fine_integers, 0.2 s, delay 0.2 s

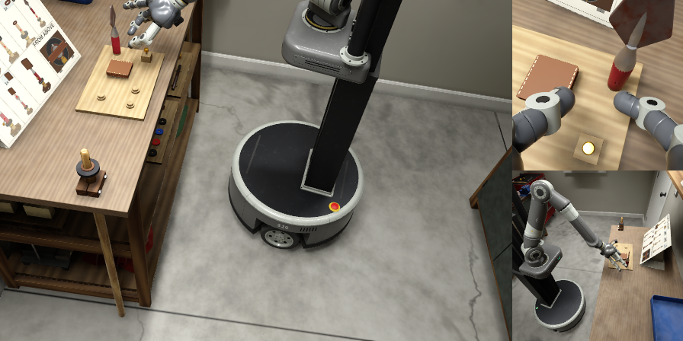R 613 263 952, 66 30 -68, 43 -90 2, 36, tips 0 -33 175, 30 117 163, 0 25 177, -30 114 166. Base. Camera 30 1438 1914, 7 -63 -77, -96 -25 12
61338,26285,95247,-26778,-6090,-11655,3553,0,-3347,17485,3034,11732,16336,0,2536,17677,-3034,11437,16573,0,0,0

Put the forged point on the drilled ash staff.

63379,23993,94679,-26790,-5961,-11734,4242,0,-3390,17602,3034,12432,15636,0,3208,17791,-3034,12329,15866,23,2,-2
